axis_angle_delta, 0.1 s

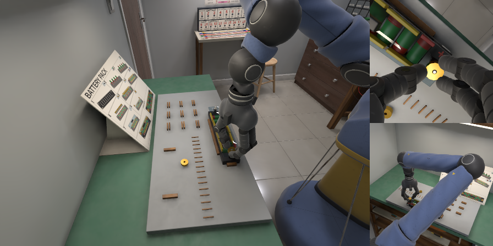R 615 -338 909, 0 -1 -100, -11 99 -1, 13, tips 0 -17 176, 15 19 178, -15 18 178. Base. Camera 930 -92 1332, -40 -66 -64, -83 55 -5

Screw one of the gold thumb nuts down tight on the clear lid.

position: -0.2 0.0 0.0; rotation: 0.00 0.00 -1.00 24.0; gripper: 0.0; thumb: 0.0 1.0 -0.4; index: 0.0 -0.7 -0.2; middle: 0.0 -0.7 -0.2
base: 0.0 0.0 0.0
